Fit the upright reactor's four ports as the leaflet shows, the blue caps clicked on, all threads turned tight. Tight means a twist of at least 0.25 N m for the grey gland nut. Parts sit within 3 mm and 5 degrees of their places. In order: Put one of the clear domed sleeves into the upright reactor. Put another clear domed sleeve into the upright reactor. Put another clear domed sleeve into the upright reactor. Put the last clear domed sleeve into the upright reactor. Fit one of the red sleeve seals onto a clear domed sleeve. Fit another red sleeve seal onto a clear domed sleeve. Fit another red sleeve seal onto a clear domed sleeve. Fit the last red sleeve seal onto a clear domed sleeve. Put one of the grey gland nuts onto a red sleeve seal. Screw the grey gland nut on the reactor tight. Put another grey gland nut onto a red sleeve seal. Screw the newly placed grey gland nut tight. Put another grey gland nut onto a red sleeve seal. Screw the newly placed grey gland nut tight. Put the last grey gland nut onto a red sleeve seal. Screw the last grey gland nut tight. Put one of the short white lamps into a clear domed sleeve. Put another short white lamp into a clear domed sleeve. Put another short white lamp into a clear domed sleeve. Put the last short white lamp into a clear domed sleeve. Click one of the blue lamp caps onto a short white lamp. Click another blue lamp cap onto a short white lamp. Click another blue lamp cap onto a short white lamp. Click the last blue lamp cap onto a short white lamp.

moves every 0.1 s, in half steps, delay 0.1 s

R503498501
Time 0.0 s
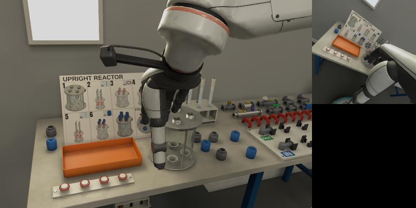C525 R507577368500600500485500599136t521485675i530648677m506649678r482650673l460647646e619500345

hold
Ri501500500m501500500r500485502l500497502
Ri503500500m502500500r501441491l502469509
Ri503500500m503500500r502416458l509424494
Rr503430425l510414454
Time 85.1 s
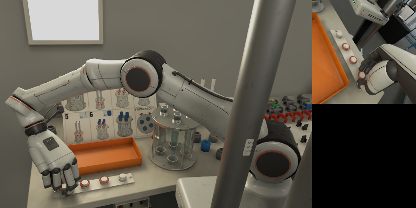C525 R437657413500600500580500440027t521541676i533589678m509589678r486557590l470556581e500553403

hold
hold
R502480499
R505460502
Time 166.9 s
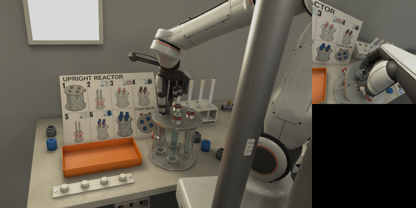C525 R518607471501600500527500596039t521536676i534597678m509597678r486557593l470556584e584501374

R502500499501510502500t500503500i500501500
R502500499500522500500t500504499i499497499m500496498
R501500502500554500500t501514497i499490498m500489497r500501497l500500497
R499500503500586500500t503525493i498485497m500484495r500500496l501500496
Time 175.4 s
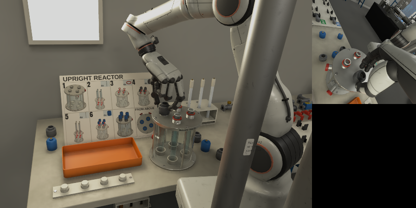C525 R518604471499600500593501464047t521533677i534601678m509600678r486557593l470556582e554507405

R502496499502398499500
R503496496500398500500
R503496496502398499500
R501496497502398499500
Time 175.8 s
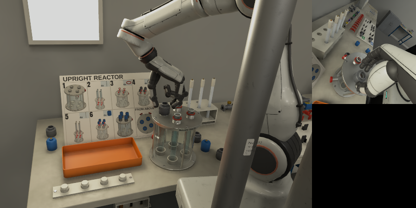C525 R518604471500600499592501540047t521533677i534601678m509600678r486557594l469556584e566502390

R501496497503400501500
R501500497501404502500
R503510496501426502500
R504518498503452501500t500503500i499496500m500497500
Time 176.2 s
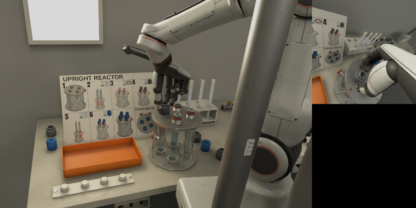C525 R518605471501600499541501591047t521533677i534601678m509600678r486557594l469556584e582500376

R502514499503478501500t500505500i499494500m500495500
Ri500494500m500495500
R502498499501502502500t500504500i500494500m500495500
R502500499501506502500t500504500i500499500m500500499
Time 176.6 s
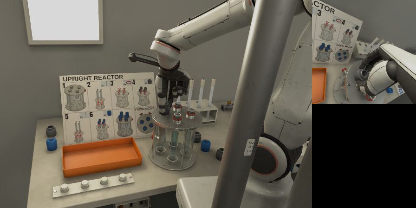C525 R518607471501600500527500596038t522537677i534596679m509596678r486557594l469556584e584501375

R500500500501510502500t500504499i499496499m500497499
R500500500500520500500t501515496i499491497m499492497r500500497l501500498
R502500499500554500500t503526492i498485495m499486495r500500496l501501496
R502500499500586500500t504529491i498484495m499485494r500500496
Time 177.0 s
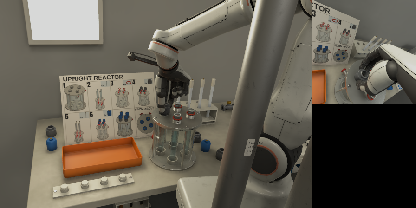C525 R518607471500600500541500591034t521539676i534594678m509594678r486557592l470556583e579500379

R500500500499600498500t504529491i497483495m500486495r500500496l501501496
R501498502497606499500r500500496l501501497
R501500502497606499500r500500496l501501497
R501500502497608499500r500501496l500501497
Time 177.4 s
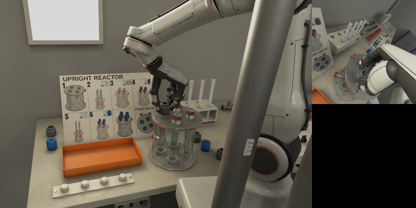C525 R518607471499600501593500537032t521540676i534593678m509593677r486557587l470558578e560503395

R503500501498608501500
R503500501498606501500r499501496l500501497
R503500501498608501500
R503500501498608501500r499501497l500501497
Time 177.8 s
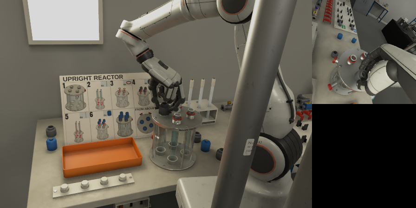C525 R518607471500600501590500456032t521540676i534593678m509593677r486558583l470559575e551510411

R504500500499606503500
R504500500499608503500r500502498
R504500500500606504500
R504500500500602504500
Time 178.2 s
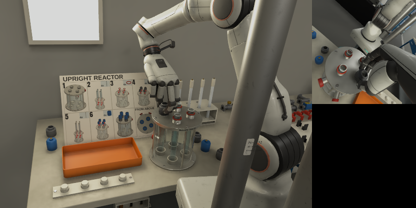C525 R518607471502600501539500408032t521540676i534593678m509593677r486559580l469560573e553512417

R504500500500566504500
R504500498500524504500
hold
R502500499
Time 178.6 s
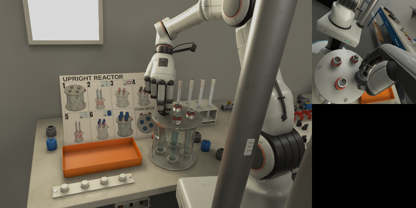C525 R518607471501600500490500401032t521540676i534593678m509593677r486560580l469560572e560511418

Rt504524493i498487496m500489496r500501499
R502500499500502500500t501509498i499495499m500496499
Rt500499500i500501500m500501500r500499500
R502500499501502502500t500499500m500501500r500499500
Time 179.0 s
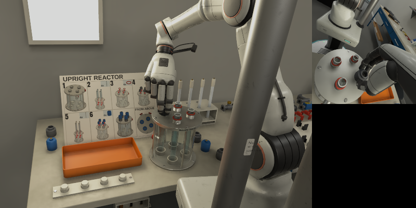C525 R518607471500600500489500401033t521539676i534593678m509594677r486561579l469560572e560511418

R502500499501504502500t500498500i500502500m500502500
Rt500498500i500502500m500502500
R504498498t500496500i500505500m500504500r500500501l500499501
R504486498500488500500m500504500r500497504l500498505
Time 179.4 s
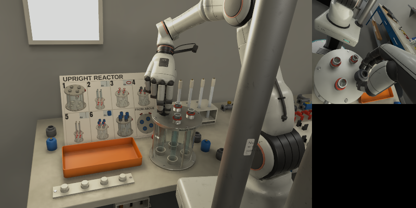C525 R518608472500600500487500401038t520537676i534596678m509596678r486560580l469560572e560511418

R503476496500470500500t501497500i499503500r500498508l500498504
R500482496500440500500l501498507
R501492497502412499500r500500504l501500505
R499498498501400497500r500500503l500501504
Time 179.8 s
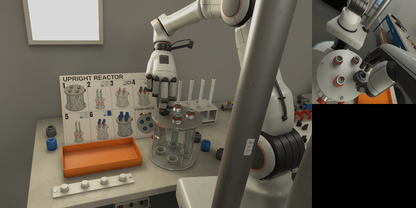C525 R518604471499600500512500401046t521533676i534600678m509600678r486557587l469557577e558511417

R499498498501398497500r500500503l500500502
R501500497500398496500r500500503l500500502
R502498499500400496500r500500503
R502496499501400497500r500500503l501499502
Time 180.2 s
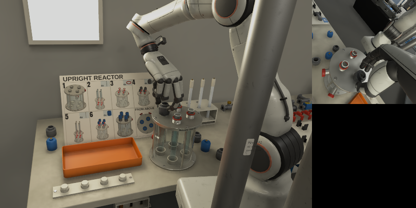C525 R518604471499600500578501438046t521533676i533600678m509600678r486557590l469557582e552510411

R501496497502398499500
R501496497502398499500
R501496497501398497500l500499501
R501496497502398499500
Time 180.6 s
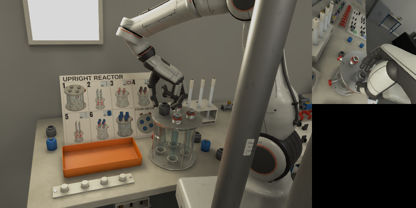C525 R518604471499600499598501520046t521533676i533600678m509600678r486557593l470556584e561503394

R501498497503400501500
R504498498503400501500
R504498498502402499500
R503508496503424501500
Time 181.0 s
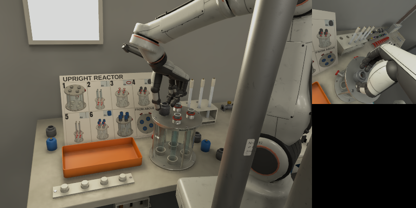C525 R518605471500600499564501577046t521533676i533600678m509600678r486557593l469555585e575500383

R503518496501450502500t500501500i500498500m500498500
R502516499501474502500t500504500i500495500m500496500
R503504501503494501500m500496500
R500498500501504502500i500495500m500496500
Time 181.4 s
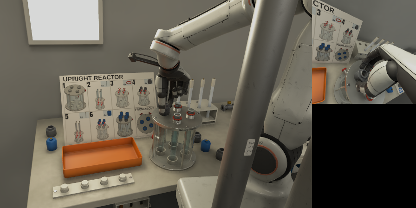C525 R518608471501600499527501596043t521534676i533598678m509598678r486557593l469555585e584500375

R502498499501506502500t500503500i500499500m500496500
R502500499500508500500m500501500
R501500497500518500500t500499500i500498499m500501500
R500500500500550500500t501508498i499493498m500495498r500500499l501500498
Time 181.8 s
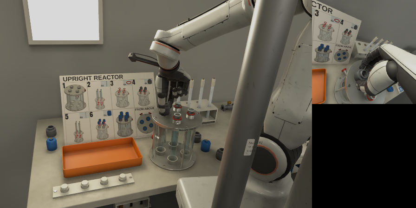C525 R518607471500600500531500595037t521538676i534596678m509595678r486557593l469555585e583500375

R501500502500584500500t502520495i499487497m499488496r500500496l501501496
R500500500500602500500t503530491i498484496m499485495
R500500500499604498500r500500496l501501496
R501500502497606499500i497485496m500486495r499500496l501501496
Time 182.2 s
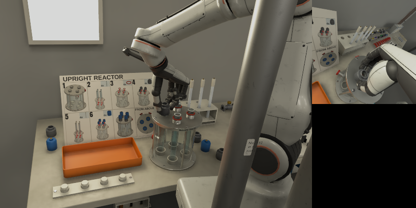C525 R518607471499600501577500564033t521539676i534593678m508594677r486557590l470556581e570501386

R501500502497608499500t504529491r499500496
R503502501497608499500r500501496l500501497
R503502501498608501500r500501496l500501497
R503502501498606501500
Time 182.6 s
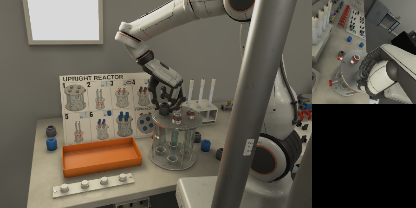C525 R518607471500600501599500488033t520539676i534593678m509594677r486557585l470557577e554507403

R503502501497608504500r500501496l500501497
R504502500497606504500
R504502500499608503500
R504502500499608503500r499502499l500501499
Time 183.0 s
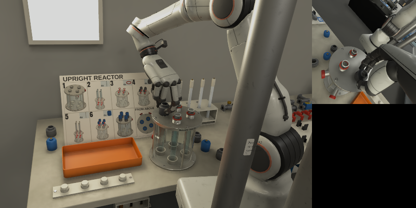C525 R518607471501600500550500413033t520539676i534593678m509594677r486558581l469559573e553512417

R504502500499604503500
R504502500500570504500
R504500498500526504500r500502499
hold
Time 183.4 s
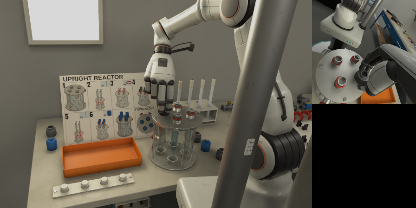C525 R518607471501600499491500400033t520539676i534593678m509594677r486560580l469560573e559511418

hold
R502500499501500502500t503518496i499491498m500492498
R502500499501502502500t500503500i500498500m500498500r500499500
R502500499501504502500t500499500i500501500m500501500
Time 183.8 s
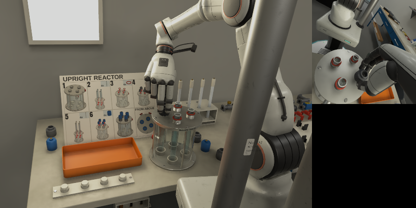C525 R518607471500600499490499401033t520539676i534593678m509594677r486561579l469560572e559511418

Rt500499500i499501500
R502502499500502500500t500499499i499502499m500502499
R504498498t500498500i500502500m500502500
R504486498501486502500t500497500i500504500m500504500
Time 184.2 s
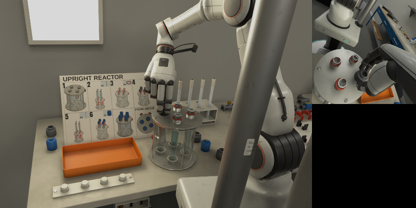C525 R518608471500600499488499401038t520537676i534595678m509596677r486560580l469560572e560511418

R503476496501466502500i500503500
R501482497502436499500m500501500r500500501l500499501
R502494499502412499500t501499500i500501500m500501500r500500505l501497504
R499498498499400498500r500498505l502496506
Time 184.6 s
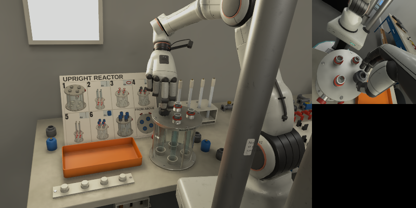C525 R518604471499600500523501403044t520534676i534599678m509599677r486560580l469559573e556511417

R499498498501398497500r500497509l501498507
R499498498501396497500r500498507l500499504
R501498497501398497500r499500505l500500503
R501498497501398497500r500500503l500500502
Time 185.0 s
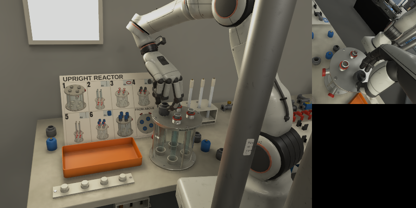C525 R518605471498600500579501438045t520534676i534599678m509600677r486557589l469556580e552510411

R503496496501400497500r500500503l501500502
R501496497501396497500t501499500l501500503
R502496499502398499500
R502496499502400499500
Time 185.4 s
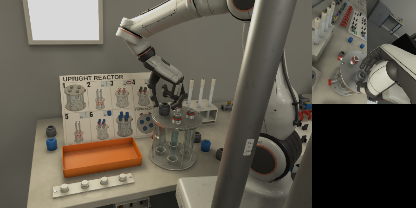C525 R518605471500600499599501512045t521533676i534599678m509600677r486557593l470556583e558504398

R503496496503398501500
R503498496503398501500
R503500496503402501500
R501510497501424502500
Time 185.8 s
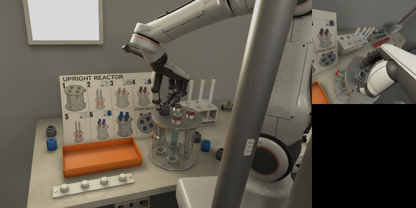C525 R518605471500600499563500578046t521533676i534599678m509600677r486557593l470556584e575500382

R504518498501454502500t500502500i500498500m500498500
R502514499503480501500t500504500i500495500m500496500
hold
R500498500501502502500t500503500i500495500m500496500
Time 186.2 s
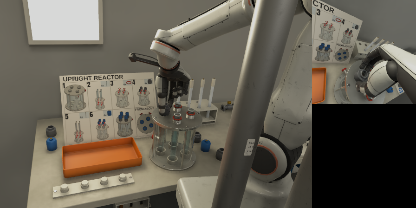C525 R518608471501600500527500596040t521535676i534596678m509597678r486557593l470556584e584500375

R502500499501504502500t500503500i500501500m500496500
R502500499500510500500i500501500m500500501
R502500499500522500500t500503500m500501500
R500500500500554500500i499496499m500497499
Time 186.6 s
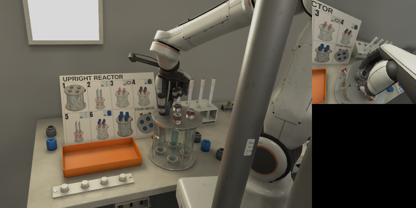C525 R518608471500600500533500594037t521538676i534597678m509596678r486557593l470556584e582500376

R500500500500586500500t502514497i499490498m500491497r500500497l500500497
R499500503499600498500t503526492i498485496m500486495r500500496l501500496
R501502502497606499500t504529491i498485496m499485495r500500496
R501502502497608499500t504530491i498485496m499485495r500500496l501501496
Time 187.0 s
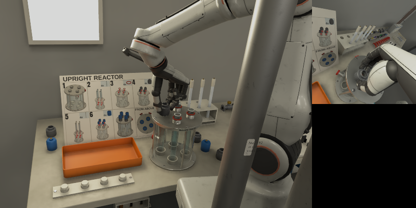C525 R518608471500600501584500555034t521539676i534594678m509594678r486557590l470556581e565502391

R501500502497606499500r500500496
R501500502498606501500r500501496l501501497
R504502503498610501500r499501496l500501497
R504502503498610501500
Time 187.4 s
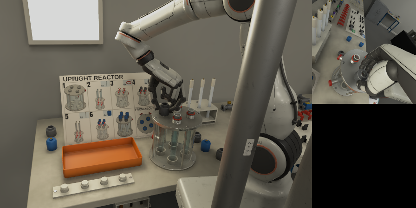C525 R518608471500600501599500487033t521539676i534594678m508593678r486557586l470557578e554507403

R504502503498606501500i498485496r499501496l500501497
R504502503499606503500
R505502502499608503500r500501497l500501497
R504502500499608503500
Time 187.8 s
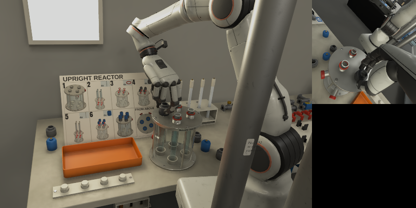C525 R517608471501600501558500418033t520539676i534594678m508593678r486558582l469558574e552512416

R504502500499602503500t505530491r500502498l500501499
R504502500500568504500
R504502500500526504500
hold
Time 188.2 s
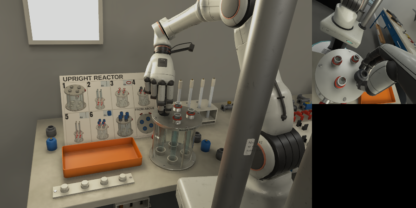C525 R518608471501600499490500400033t521539676i534594678m508593678r486560580l469559572e559511418

hold
R504500498501500502500t503517496i499492498m500492497
R504500498501502502500t500502500i500499500m500499500
R504500500501504502500t500499500i500501500m500501500
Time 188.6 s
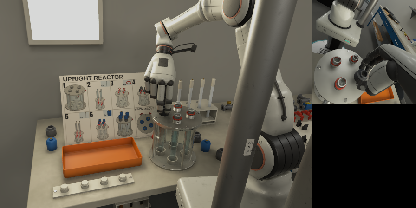C525 R518608471500600500489500401034t521539676i534594678m508593678r486560580l469560572e560511418

Rt500499500i500502500m500502500
R504502500500502500500t500499500i500502500m500502500
R504498498t500498500i500502500m500502500
R504486498500486500500t501495500i500504500m500505500r500498503l500499502
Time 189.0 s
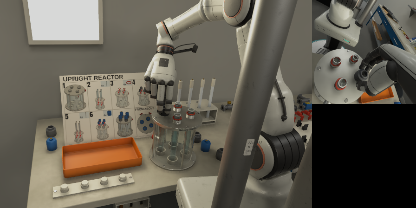C525 R518608472500600500487500401038t520537677i534596678m508596678r486560580l469560572e560511418

R503476496500466500500t501496500r500497509l501497507
R500482496500438500500t501498500i499502500r500500507l501498505
R501494497502414499500m501500500r500499504l501498508
R499498498502404499500r500500503l501499506
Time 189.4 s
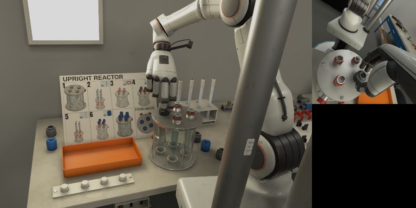C525 R518605471499600500522500403047t521533677i534600678m508601678r486558587l469557578e556511417

R499498498499402498500l501499505
R501498497500402496500r500500503
R502498499501400497500r500500503l500500501
R501498497501402497500r500500503
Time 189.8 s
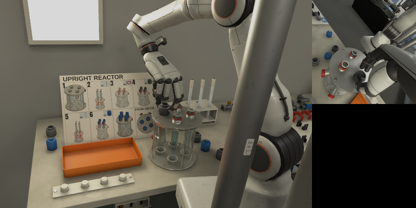C525 R518605471499600500582501443046t521533677i533600678m509600678r486558590l470556584e552509409

R501498497501400497500r500500503
R501496497502400499500
R501496497502400499500
R501496497502404499500
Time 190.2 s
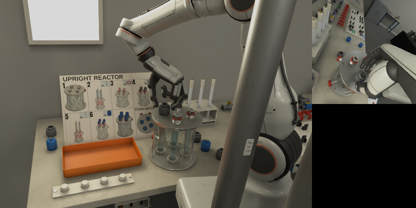C525 R518605471499600500599501516046t521533677i533600678m509600678r486557594l469556584e561503395

R501496497500404500500
R503496496500402500500
R504496498503402501500
R504498498503402501500
